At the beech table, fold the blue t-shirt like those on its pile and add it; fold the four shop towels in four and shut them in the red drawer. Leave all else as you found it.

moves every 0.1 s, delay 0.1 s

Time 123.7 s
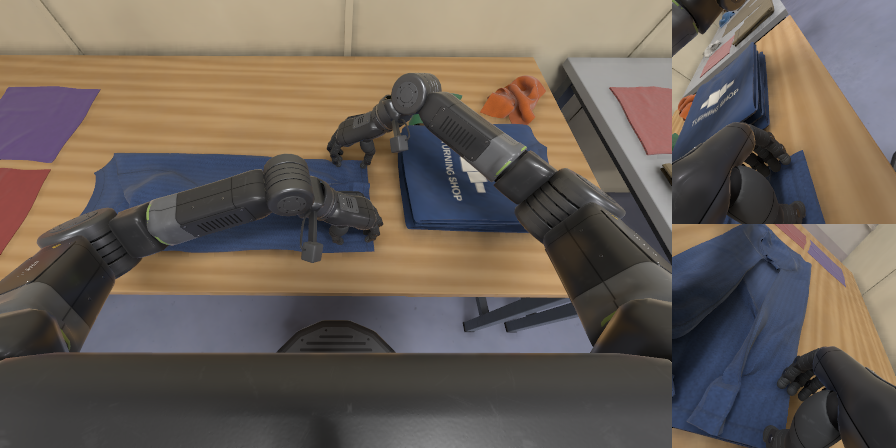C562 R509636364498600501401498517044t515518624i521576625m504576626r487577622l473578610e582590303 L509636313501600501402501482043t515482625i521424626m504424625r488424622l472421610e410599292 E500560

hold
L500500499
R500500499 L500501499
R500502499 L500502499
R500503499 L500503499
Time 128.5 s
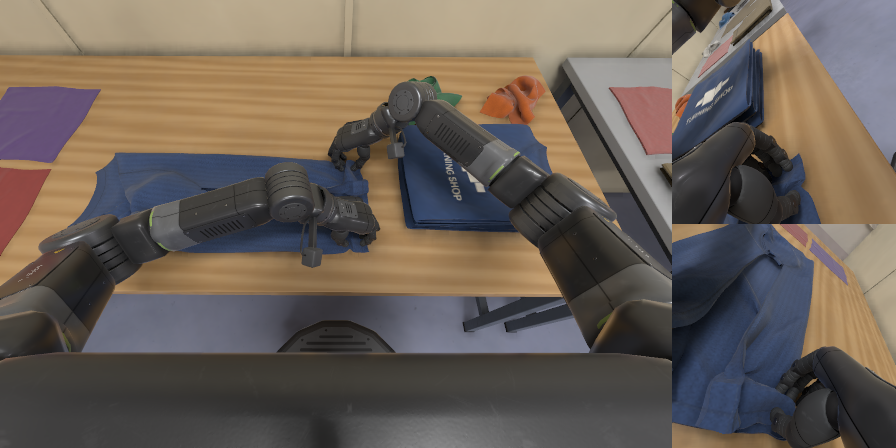C562 R508640364498600501401498517012t516538622i521565625m504566624r487564622l472566609e581591302 L509640313502600501402502482020t515468623i521435625m504432625r488435622l472434610e409600290 E500560

R501503499t501512495i499490497m500495499l500498500 Lt502485495i500509498m500505499r500502500l500502500
Rl500498500 Li500507499m500504500r500502500l500503500
R501504500t501510496i500491498r500498500l500498500 L499503499t501493498r500503500
Rt501508497i500492498 Lt501495499m500503500r500503500l500503500
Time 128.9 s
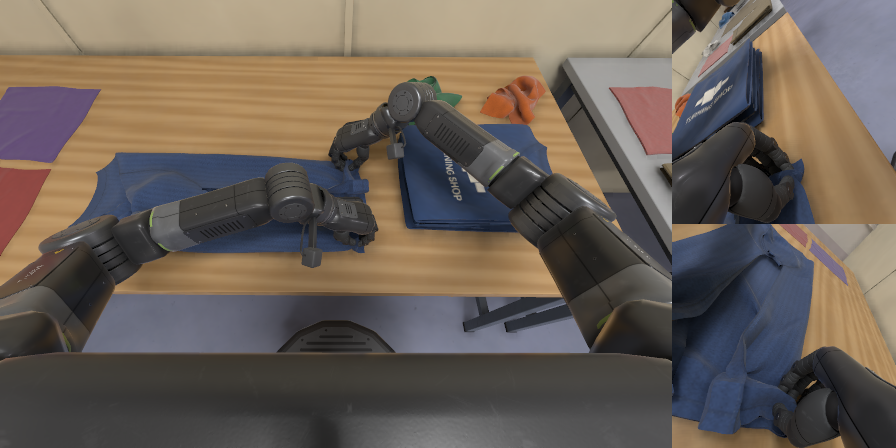C562 R508640364498600501401498517005t516542621i520562624m504563624r487562622l472564609e580592302 L509640314502600501402502482000t516455620i521441624m504438623r488438622l472436610e409600290 E500560

Rt501506498i500494499m500498500l500498500 Lt500499500i500505499m500502500r500503500l500503500
Rt501511496i500491498m500496499r500499500 Li500504499r500503500l500503500
Rt502513495i500490497 L498503499t500500501r500503500
Rt502514494i500489497m500495499r500499500 Lt500496499i499505499m500502500l500502500
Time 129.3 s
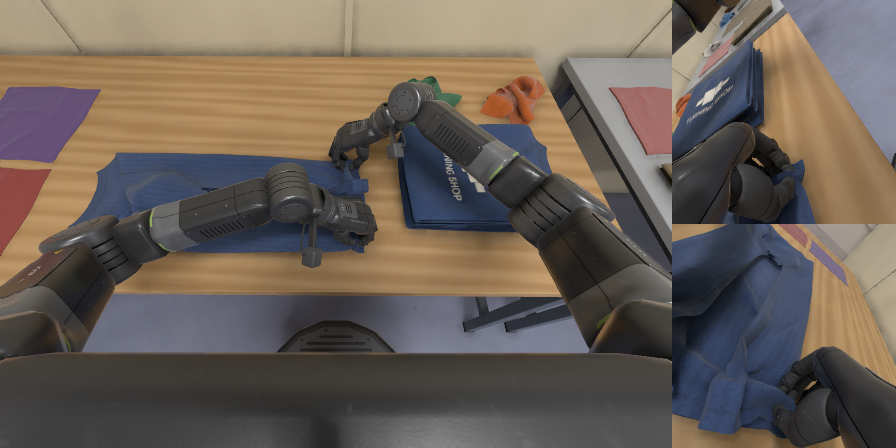C562 R507640364498600501401498517005t516542621i521562624m504562624r487560622l472562609e580592302 L509640314503600501402503482000t516456621i521442624m504439624r488441622l472440610e409600290 E500560

R501504499t502514494r500499500l500499500 Lt501488495i499510497m500504499
Ri499489497 L498504500t502486494m500505499
Rt501515494i499488497m500495499r500499500l500499500 L497504500i500511496r500501500l500501500
Ri499488496m501494498r500499500l500499500 Lm500505498r500502500
Rt502516493r500498500l500499500 Lt502485493i499512496l500501500
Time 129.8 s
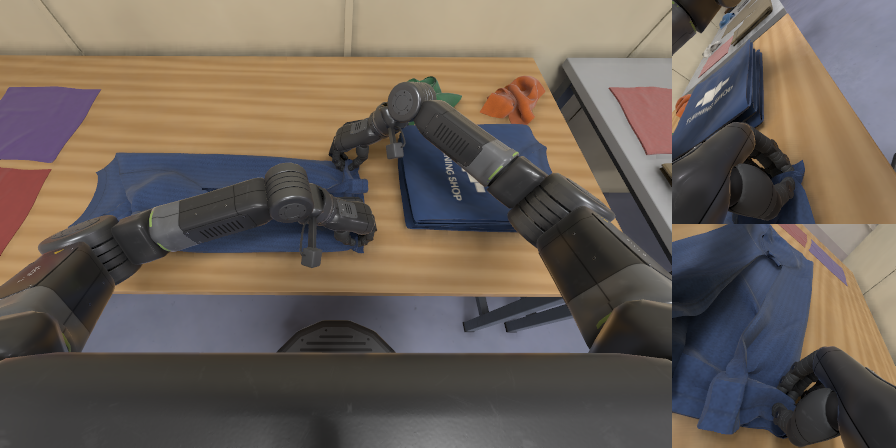C562 R507640364498600501401498517004t516542621i521561625m504561624r487559622l472560609e580592303 L509640314503600501402503482000t516455621i521442624m504440624r487443622l472442610e409600290 E500560

Ri500488496l500498500
R501504499m500494498 L498503499i499512496
Lm501505498r500501500l500501500
hold
Rt501517493i499488496
Rr500499500
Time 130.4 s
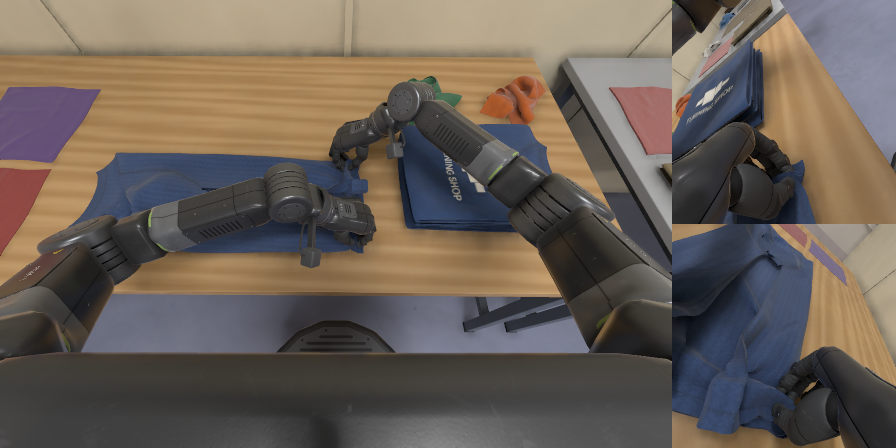C562 R507640364498600501401498517003t516542622i521560625m504560625r487556622l472558609e580591303 L508640313503600501402503482000t516455621i521442625m505441624r487445622l472443610e409600290 E500560

Rm500494498
Ri499487496
Rl501499500
Rt502517492
R501502500t502518492m500493497r500499500 L498501500
R501497500 L498496500
R502492500 L498491500
R502487501i499487495m501493498 L500486500m500505498r500501500
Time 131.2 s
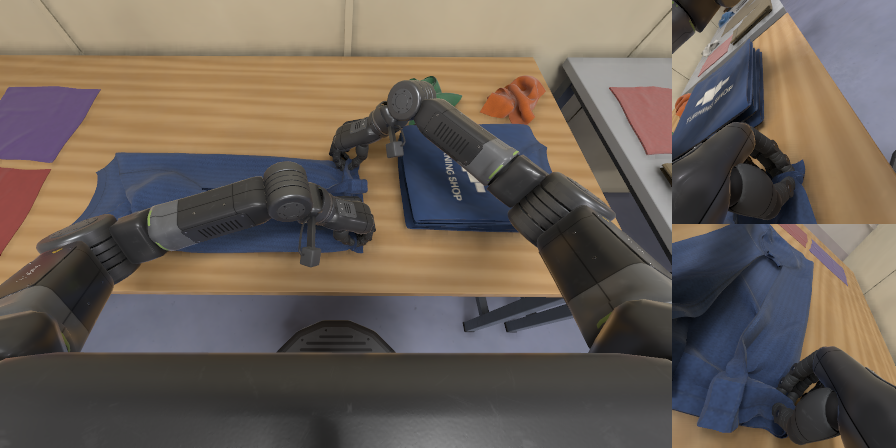C562 R507639364498600501401498517002t516543622i521560625m503560625r487555622l473557609e580591302 L508639313502600501402502482000t516455621i521442625m505441624r487445622l472443610e409600290 E500560

R502481501499501500500l500499500 L501481500499500501500i499512495
R501477502i500486495 L502477501t502484493
R502474503r500499500 L502474502
R502473504m500493497 L502474503
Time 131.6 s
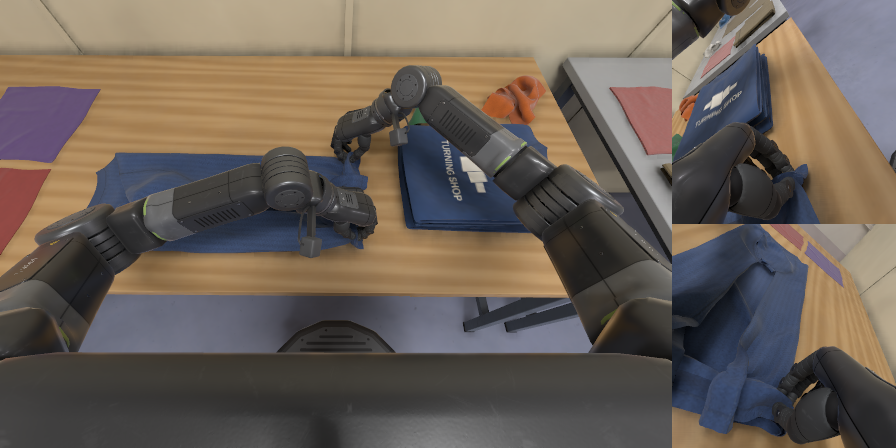C562 R508632365498600500402498517001t516543622i521560625m504559625r487555622l473556609e581589303 L508632314501600500402501482000t516455621i520442625m504442624r487446622l472443610e410597293 E500560

R502473504500500499500 L502473504m500505498l501501500
R502474505t501518492 L503474504i500513495
R503474506 L503473505
R504474507 L503474506m500506498
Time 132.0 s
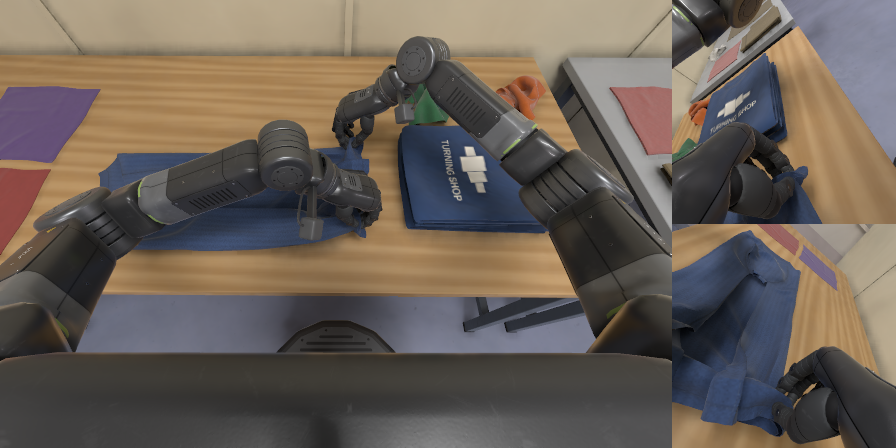C562 R509621367499600500402499518001t517543622i522560625m504558625r488554622l473556609e581584306 L509621316501600500402501482000t516455621i520442625m504441624r487446622l473444610e411593297 E500560

R504474507l500499500 L504474506
R504474507 L505475506r500501500
R506475507 L507475506
R507476507 L507476507
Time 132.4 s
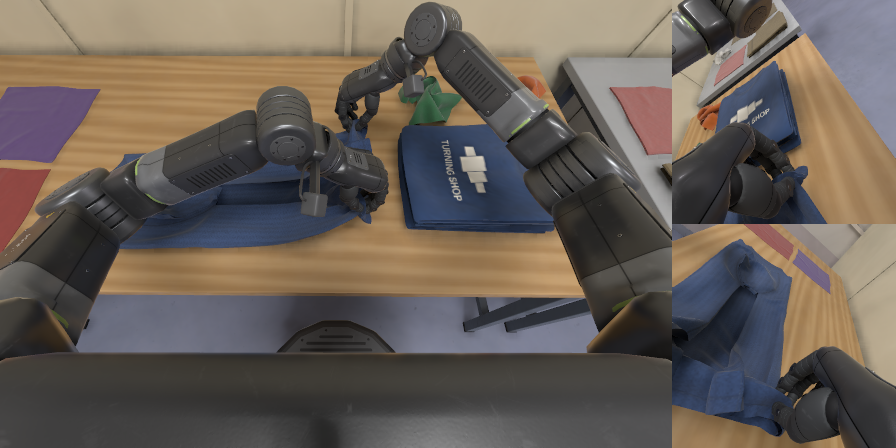C562 R511611370499600500402499517001t517544622i522560625m504558625r488554622l473555609e581579308 L511611318501600500402501482000t516455621i521442625m504442624r487446622l473444610e414588301 E500560

R507479506 L507480506
R506482505 L506483505
R504487504 L505487503
R503491502 L503491502
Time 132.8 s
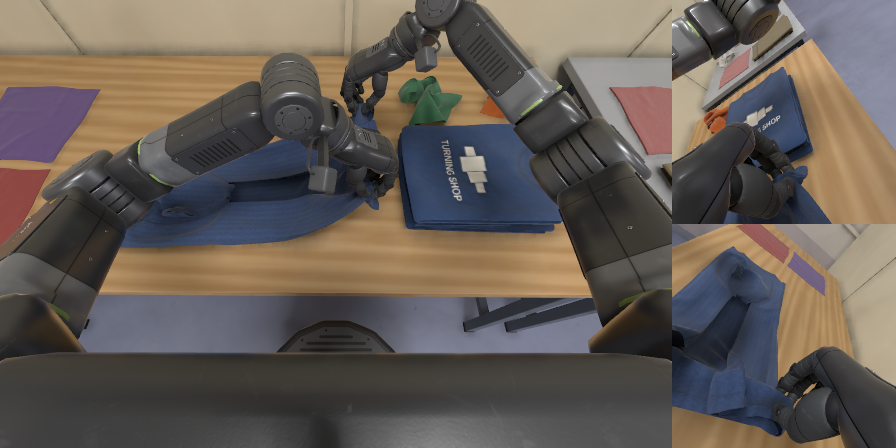C562 R513604373499600500402499517001t517544622i522560625m504558625r488554622l473555609e581574310 L514604321501600500402501482000t516455621i521442625m504442624r487447622l473444610e418584305 E500560

L501495500
R501497500
L500499499
hold
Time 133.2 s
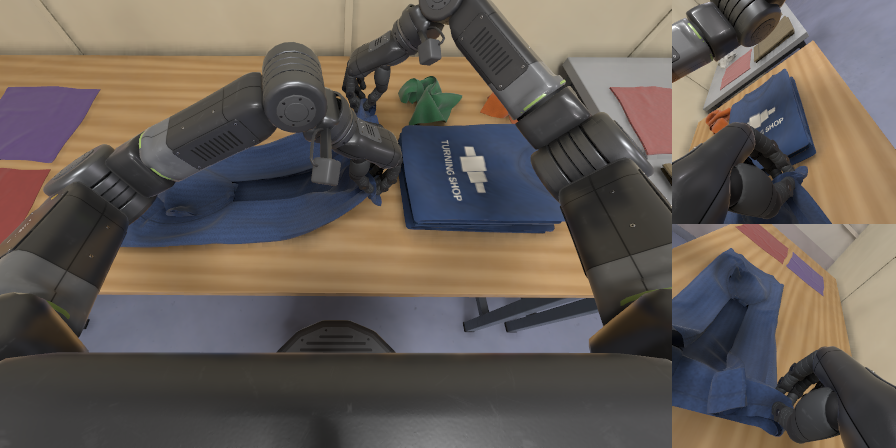C562 R514602373499600500402499517001t517544622i522560625m504558625r488554622l473555609e580573311 L514602321501600500402501482000t516455621i521442625m504442624r487447622l473444610e419583307 E500560

hold
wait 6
B500496500
B501487500
B503475500
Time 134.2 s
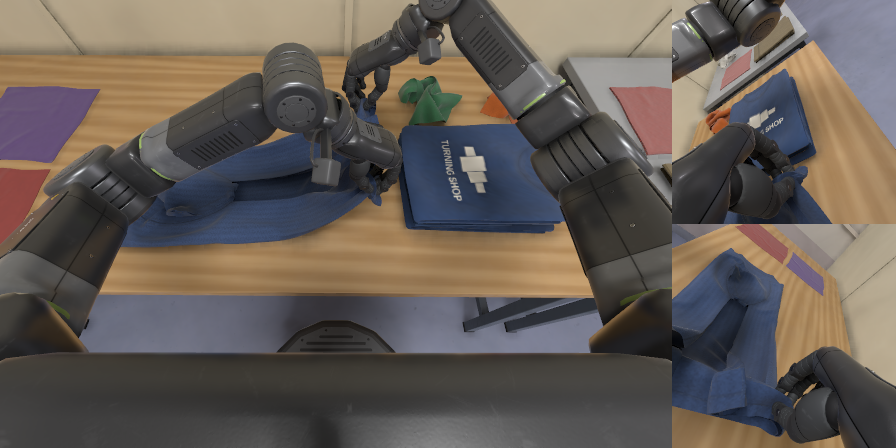C562 R514602373499600500402499517001t517544622i522560625m504558625r488554622l473555609e581573311 L514602322501600500402501482000t516455621i521442625m504442624r487447622l473444610e420583306 E500560

B504465500
B505456500
B506449500
B507444500
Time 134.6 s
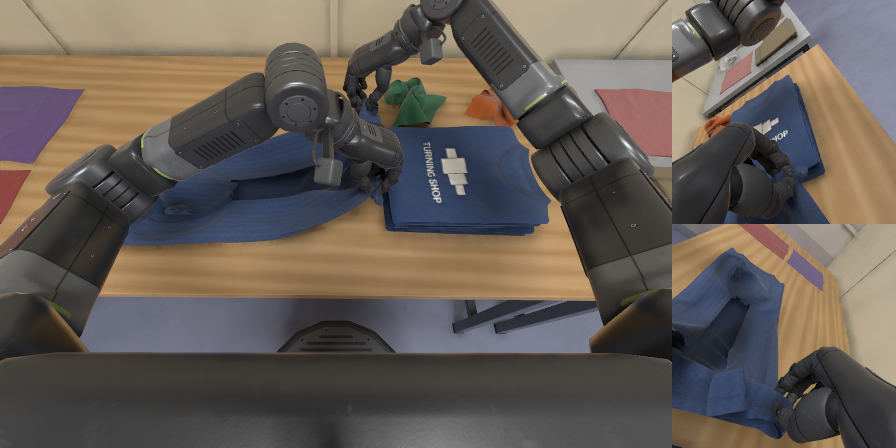C562 R515602374499600500402499518001t517544622i522560625m504558625r488554622l473555609e582573311 L515602322501600500402501482000t516455621i521442625m504442624r487447622l473444610e421583307 E500560

B507440500
B507438500
B506439499
B506442499
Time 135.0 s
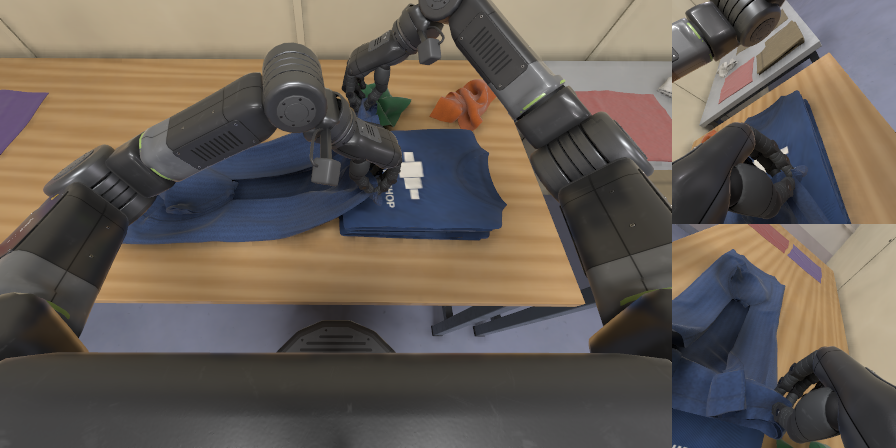C562 R514602373499600500402499517001t517544622i522560625m504558625r488554622l473555609e580573311 L514602322501600500402501482000t516455621i521442625m504442624r487447622l473444610e419583306 E500560

R500499498 B506448500
B505455500
B504463500
B503472500
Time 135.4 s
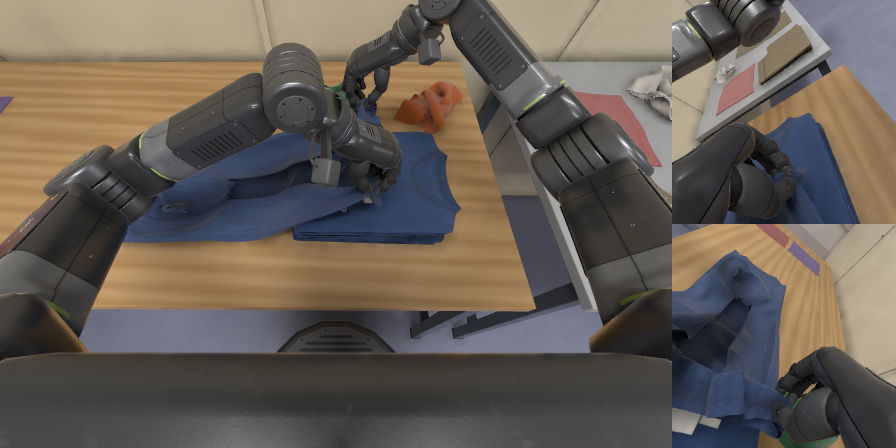C562 R513602373499600500402499517001t517544622i522560625m504558625r488554622l473555609e581573311 L514602321501600500402500482000t516455621i521442625m504442624r487447622l473444610e420583307 E500560

B502484500
B501494500
hold
hold
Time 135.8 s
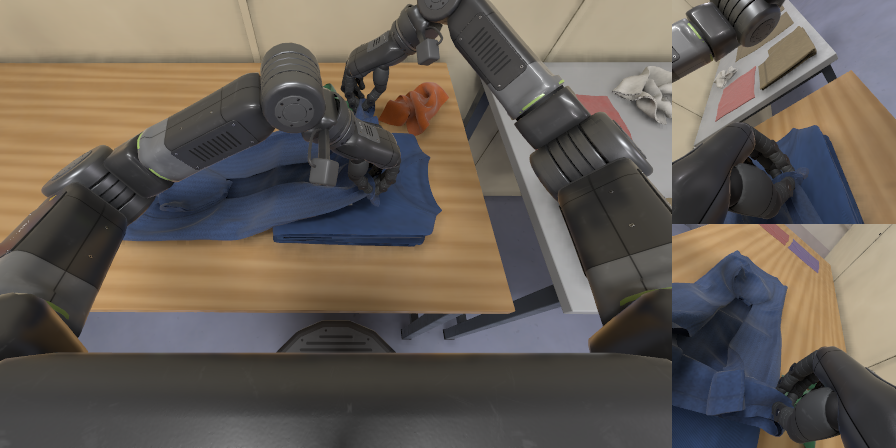C562 R513602373499600500402499517001t517544622i522560625m504558625r488554622l473555609e579573311 L513602321501600500402501482000t516455621i521442625m504442624r487447622l473444610e417583306 E500560

hold
hold
hold
hold
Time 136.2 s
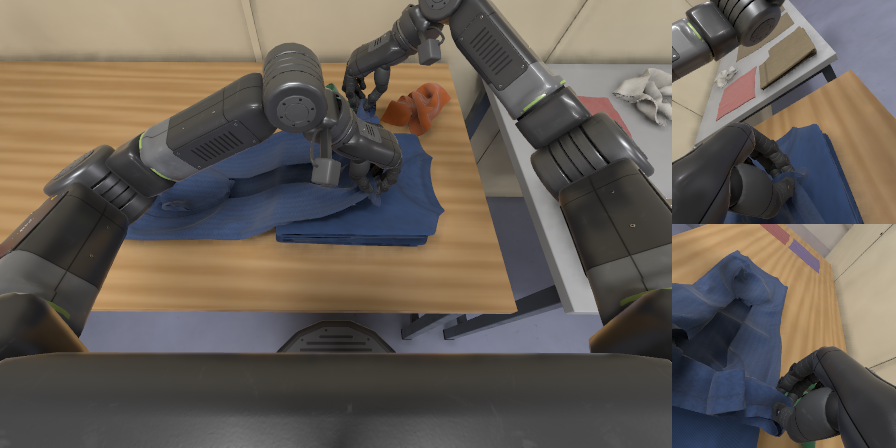C562 R514602373499600500402499517001t517544622i522560625m504558625r488554622l473555609e581573311 L514602322501600500402501482000t516455621i521442625m504442624r487447622l473444610e419583307 E500560

hold
hold
hold
hold
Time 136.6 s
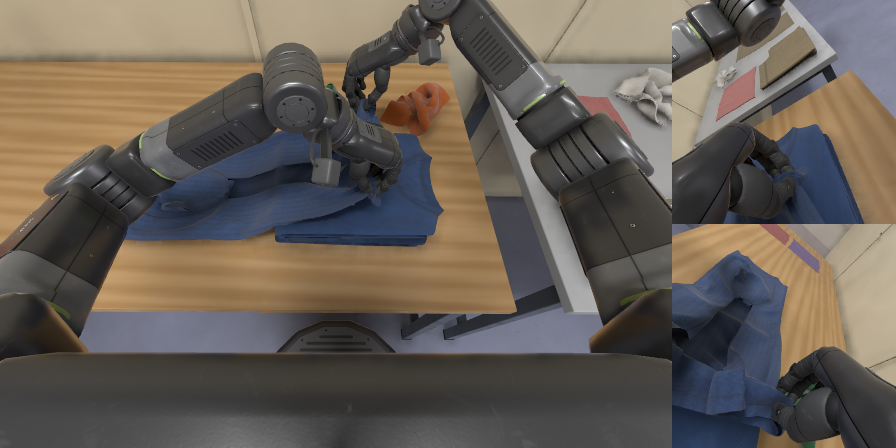C562 R514602373499600500402499518001t517544622i522560625m504558625r488554622l473555609e580573311 L514602322501600500402501482000t516455621i521442625m504442624r487447622l473444610e419583307 E500560

R502499499 L502500499
R505500499 L505501499
R509502498 L509502498
R512504498 L513504497
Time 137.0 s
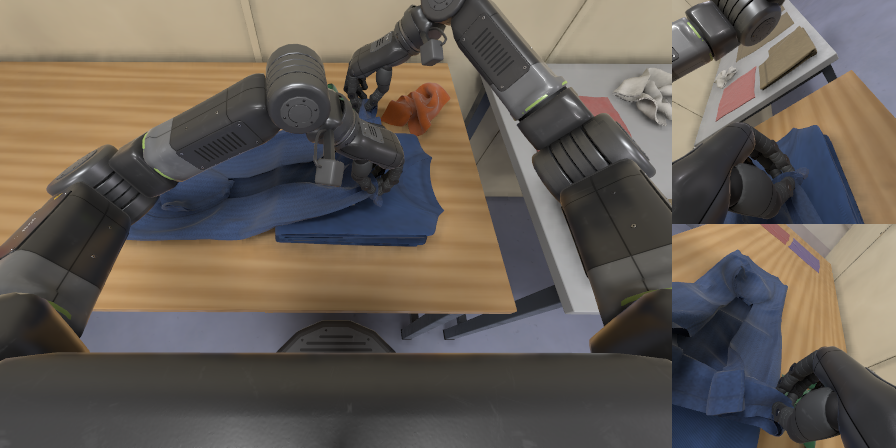C562 R515603373499600500402499518001t517544622i522560625m504558625r488554622l473555609e581573310 L516603322501600500402501482000t516455621i521442625m504442624r487447622l473444610e420583307 E500560

R516506497 L517507497
R518508497 L518509498501500499500
R518510497 L518510497
R517511498501499501500 L517511497
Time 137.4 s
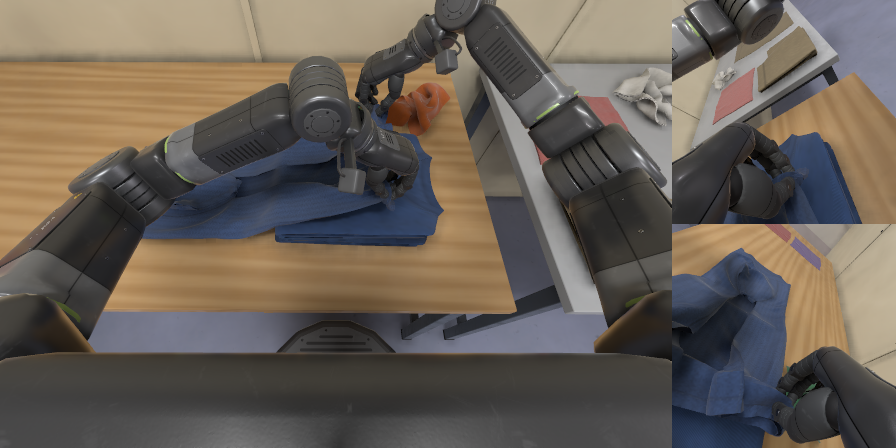C562 R522606373499600500402499517001t517544622i522560625m504558625r488554622l473555609e585575308 L522606321501600500402501482000t516455621i521442625m504442624r487447622l473444610e425585307 E500560

R515512498 L515512497
R513513498 L513514498
R511515497 L512515498
R511517497 L511517498
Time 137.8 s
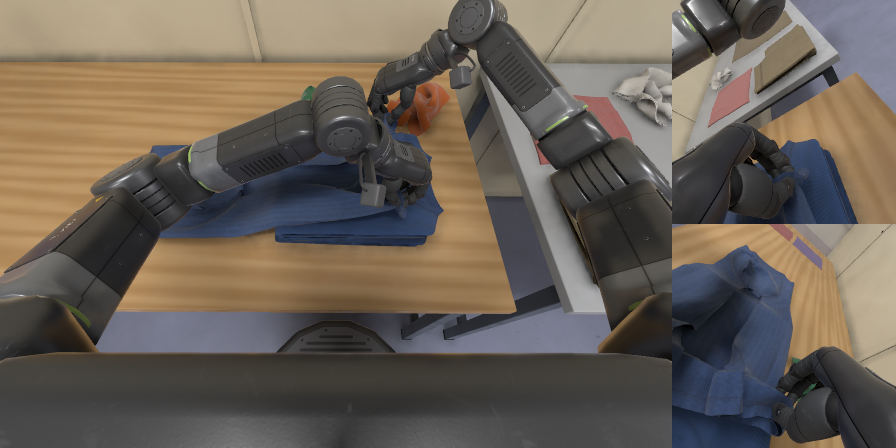C562 R528611372498600500401498517001t517544622i522560625m504558625r488554622l473555609e589578305 L528611320502600500402502482000t516455621i521442625m504442624r487447622l473444610e430587307 E500560

R510518498 L509518498
R509519498 L508518498
R507517498 L507518498
R505515498 L505516498
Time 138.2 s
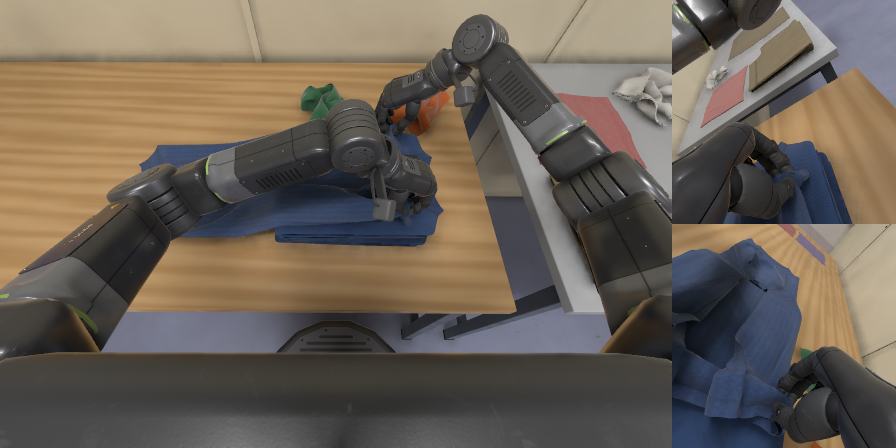C562 R532619372498600500401498517001t517544622i522560625m504558625r488554622l473555609e591581303 L532619320501600500402501482000t516455621i521442625m504442624r487447622l473444610e433591306 E500560

R502510499 L503510499
R501507499 L501506499
hold
L499501499
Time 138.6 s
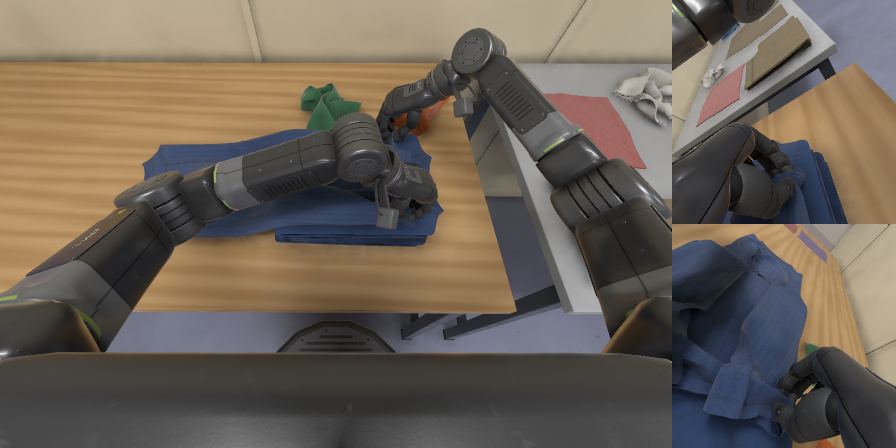C562 R533624371498600500401498517001t516544622i522560625m504558625r488554622l473555609e591583302 L534623320502600500402502482000t516455621i521442625m504442624r487447622l473444610e434593304 E500560

Ri498486495
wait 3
R499499499t502518492
Rt502516493 Lt502486494i499513496
Rt501514494i500488496m501495498r500499500 Lt501488495i500511496m500505498
Rt501512495 Lt501489495i500511496m500504498
R500499499t501508497i500491497m500496499r500501500l500502500 L500499499t501493497i500508497m500503499r500498500l500499500
Rt499498501i500497499m500500499r500505500l500505500 Lt500504501i499502499m501500500r500495500l499495500
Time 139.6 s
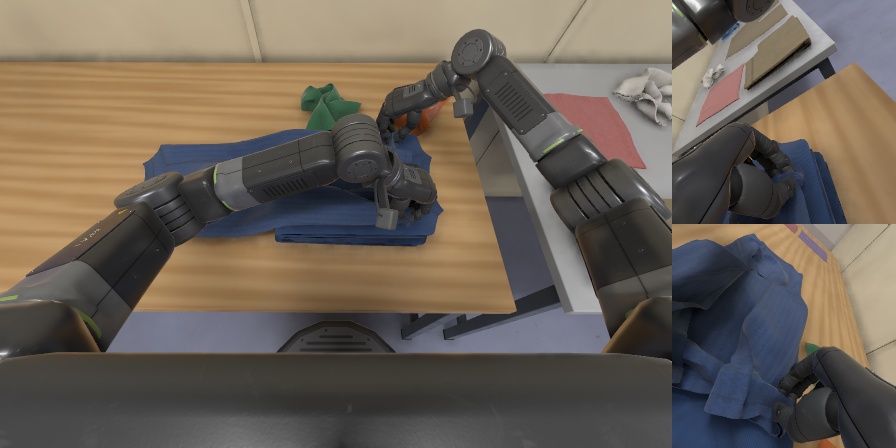C562 R533624371498600500401498517001t516543622i521560626m504558625r488553622l473555609e591583302 L534624320502600500402502482000t516455622i521442625m504442625r487447622l473444610e434593304 E500560

R501499499t499489502i500502500m500504500r500508500l499509500 L501499499t499513503i500495500m500496501r500491500l500492500
R502499498t499490502i500501500m500502500l500506500 L502499499t499512503i500497501m500497501r500494500l500494500
R503499498t499485501i500507500m500508501r500509500l500509500 L503499499t499516502i500491501m500492501r500491500l501493500
R504499498t500495501i500503500m500502501r500503500l500502500 L504498498t500505501i500498500m500498500r500498500l500497500
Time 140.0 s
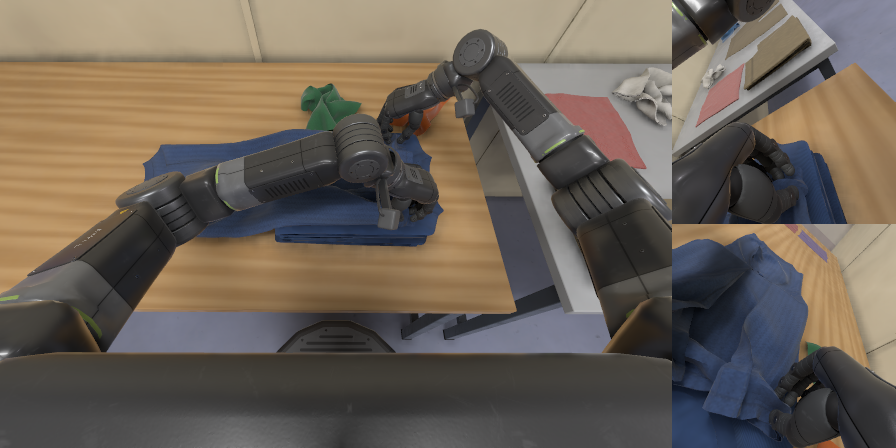C562 R534624371498600500401498517012t515534624i521561626m504561625r488561622l472563609e591583301 L534624320502600500402502482013t515467624i521439626m504439626r487439622l473437610e435593304 E500560

R504498499t500493500i500508499m500506500r500507500l500506500 L504498498t500506500i500494500m500494500r500493500l500493500
R504498498t500499500i500502500m500502500r500502500l500502500 L504499498t500499500i500499500m500499500r500499500l500498499
R505498498t500494500i500507500m500507500r500507500l500507500 L504499499t500505500i500493500m500494500r500493500l500493499
R505498498t500499500i500501500m500502500r500502500l500502500 L505498498t500501500i500499500m500499500r500499500l500499500
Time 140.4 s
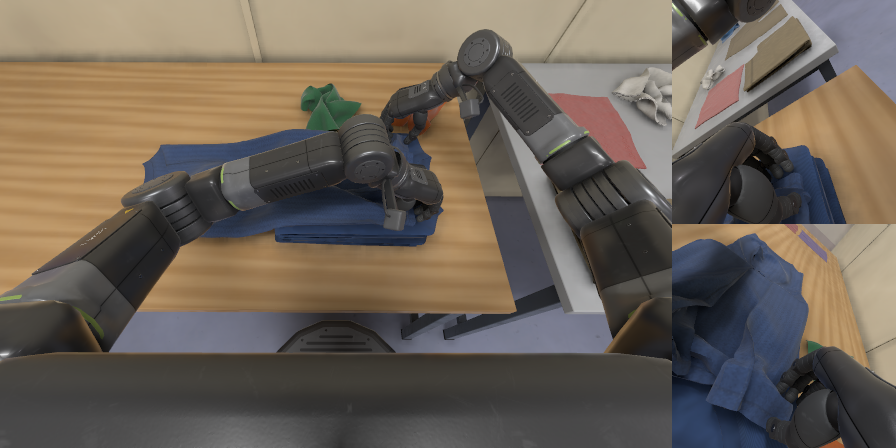C562 R536623371498600500401498517026t515527625i521568625m504567625r487567622l472569609e592583301 L536624320502600500402502482024t515472625i521434626m504434626r487433622l473432609e437593305 E500560

R507496498t500493500i500506500m500507500r500507500l500507500 L507495498t500506500i500494500m500494500r500494500l500494500
R508492498t500499500i499500500m500501500r500501500l500502500 L508492497t501501500i500499500m500499500r500499500l500499500
R506487498t500493500i500506500m500506500r500506500l500507500 L507487498t501506500i500494500m500494500r500494500l500494500
R503484499i500504500 L503484498t500506500i500494500m500494500r500494500l500494500
